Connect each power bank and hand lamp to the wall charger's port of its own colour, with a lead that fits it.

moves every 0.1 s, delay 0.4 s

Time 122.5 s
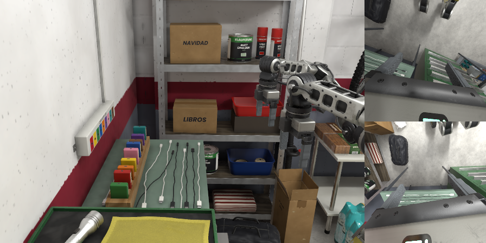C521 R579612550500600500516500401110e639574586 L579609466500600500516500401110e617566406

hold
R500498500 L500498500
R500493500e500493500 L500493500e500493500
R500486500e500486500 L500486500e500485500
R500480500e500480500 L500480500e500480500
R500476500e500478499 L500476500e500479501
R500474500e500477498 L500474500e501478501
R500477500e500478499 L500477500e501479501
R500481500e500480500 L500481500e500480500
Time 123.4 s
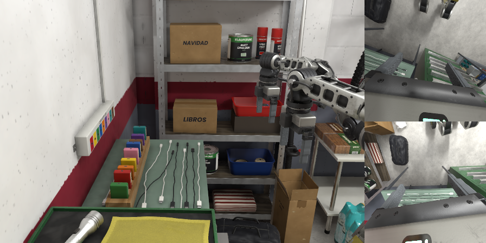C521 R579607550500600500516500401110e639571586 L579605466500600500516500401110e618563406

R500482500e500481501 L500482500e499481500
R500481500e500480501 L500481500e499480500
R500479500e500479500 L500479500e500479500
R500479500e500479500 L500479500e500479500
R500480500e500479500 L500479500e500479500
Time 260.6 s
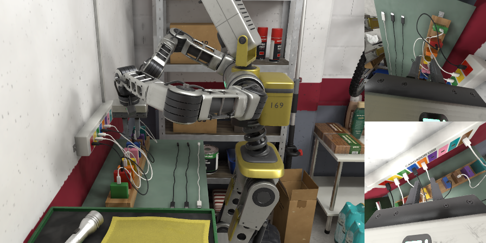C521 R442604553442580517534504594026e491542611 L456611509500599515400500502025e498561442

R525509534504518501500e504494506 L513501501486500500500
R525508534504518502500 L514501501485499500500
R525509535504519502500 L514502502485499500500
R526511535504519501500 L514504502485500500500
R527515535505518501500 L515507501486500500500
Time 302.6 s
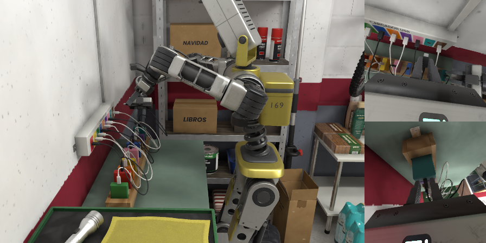C521 R447642620498577436600500497025e516577665 L440606587436577502502500600015e485548516

R511467517514500499500 L494521500
R513472511516500499500 L498511500500500500500
R512478507517500499500 L500504500
R511482505517499499500
R511483504517499499500
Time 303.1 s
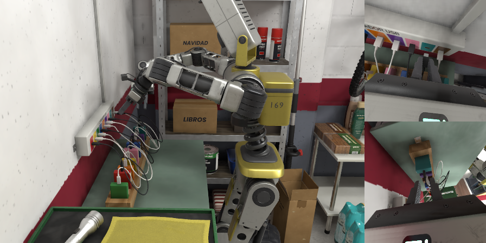C521 R449625632498582443600501497025e521570669 L430618589435576502503500600015e483557520

R511485503515500499500
R509487502512500500500
R506492501508500500500
R503495501505500499500
hold
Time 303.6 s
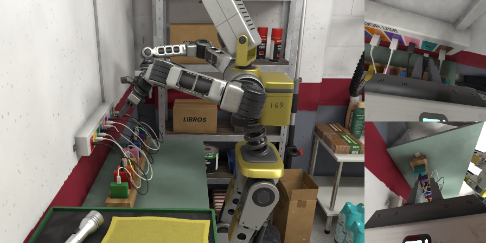C521 R456614636499596472600500498025e526561670 L430620589436576502503500600015e483559520

R500499500
hold
hold
L491500501
L483500502
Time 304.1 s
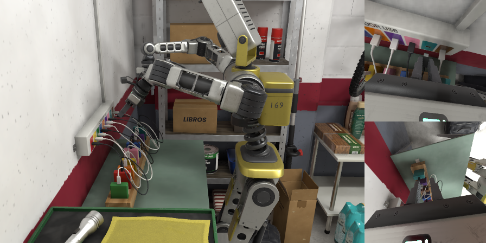C521 R458611636500599483600499497025e526558669 L430620589436576502503500600015e483559520

L483500502
L487500501500500501500
L487500500500500502500
L482500500
L483500500501500503500
hold
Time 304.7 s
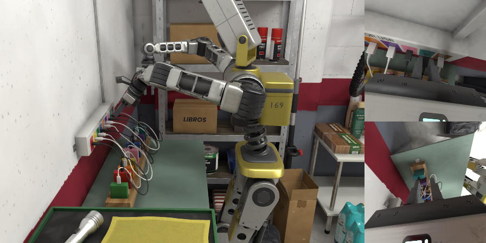C521 R458610636500598483600499497025e526558669 L425620589436577501502500600015e483561522

hold
L493500500501500502500
L496500500501500501500
L498500500
L499500500500500501511
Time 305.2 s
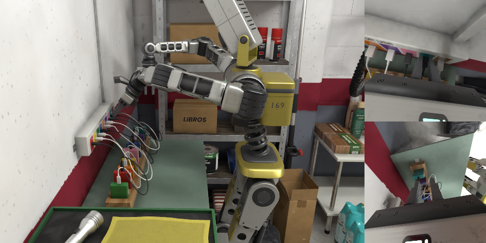C521 R459610636500599483600500497025e526558669 L423620589436577501502500600015e483563523

hold
L502498501e502494500
L510489500
L519479499500499500500
L526473496501494499500
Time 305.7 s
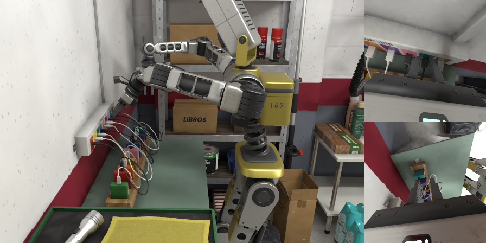C521 R458611636500598483600499497025e526558669 L423620589436576501502500600026e483562522

L530472493502489498500
L528477491503485497500
R501500500500498501500 L524484489503483496500
R502498500502494501500 L522488487503483494500
R502496500504490502500 L522490485503484493500e502490495
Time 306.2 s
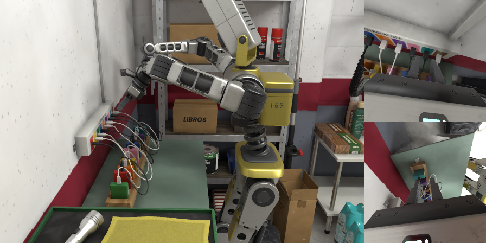C521 R458611636500598483600499497025e526558669 L432611588436577499497499600026e484555521

R503495499505487502500 L520493483504487492500e500490490
R505494499505484503500 L519495484504490491500
R505494500506483503500e503495500 L517497485503492491500
R505494501506483503500e503494500 L515498486503494492500
R505494500506483502500 L513499486503495492500
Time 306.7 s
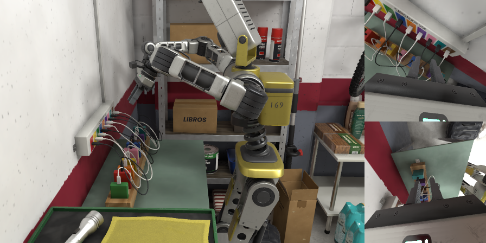C521 R459610636500599485600501506025e527557669 L444603582445582486470495595026e486548519

R505494500506483503500 L512499487502496492500
R504494500506483503500 L512500487502497492500
R504494500505483503500 L513500487503497492500
R505494500505484502500 L513499487503496492500
R505494500506484503500 L512499487503496492500
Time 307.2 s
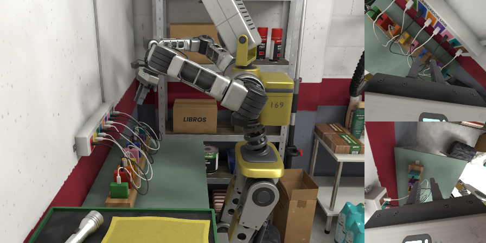C521 R462606636497600497592504540025e528555669 L453601573462591485455495589026e484546511

R505494500506483503500 L512499488503496493500
R504494500505484503500 L512500488502496493500
R503495500504487502500 L510500490502497494500
R503496500504490501500e504495500 L507500492502498495500
R502498500503494501500e503496500 L504499495501499497500
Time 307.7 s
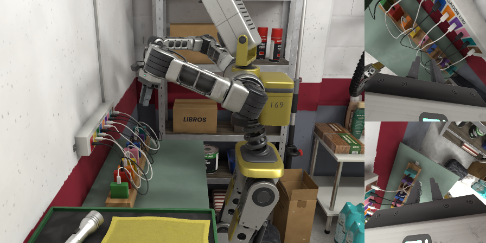C521 R464603636491599506575503567025e530555670 L460601566476596488448498586026e482546502

R501499499501496501500 L503499497500499498500
hold
hold
hold
hold
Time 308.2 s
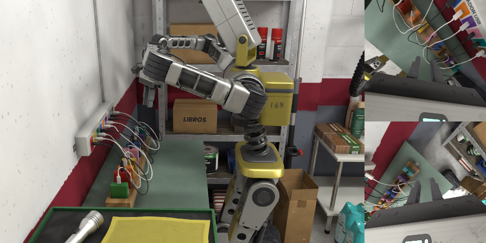C521 R466601636486598511560500580025e532554671 L464600562485598491445500583026e481548495

hold
hold
hold
hold
hold
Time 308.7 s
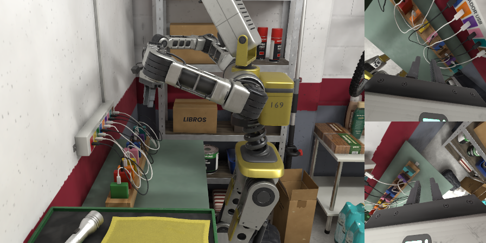C521 R466601636486598510559500581025e533554671 L464600562486599490444500583026e481548495

hold
hold
hold
hold
hold
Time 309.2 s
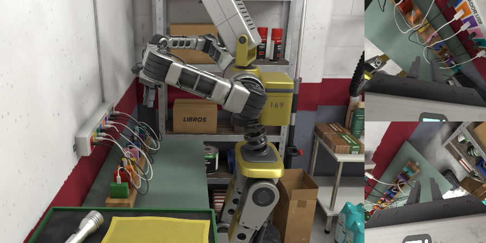C521 R466601636486598510559500581025e533554671 L464600562486599490444500583026e481548495

done
